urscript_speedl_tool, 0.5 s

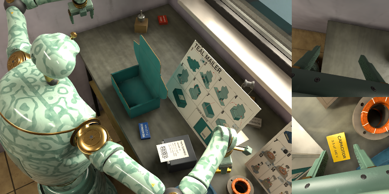R 303 1061 475, 18 98 0, 3 0 -100, 61. L -327 932 1216, -13 95 29, 91 0 42, 92. Base. Camera 1116, 0 80 60, 100 0 0

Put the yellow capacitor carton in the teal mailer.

speedl(in_tool([-0.006, -0.002, 0.066, 0.00, 0.00, 0.00]), a=5) # right
rq_move(112) # right
speedl(in_tool([0.000, 0.000, 0.000, 0.00, 0.00, 0.00]), a=5) # left
rq_move(41) # left
set_base([0.000, 0.000, 0.000])
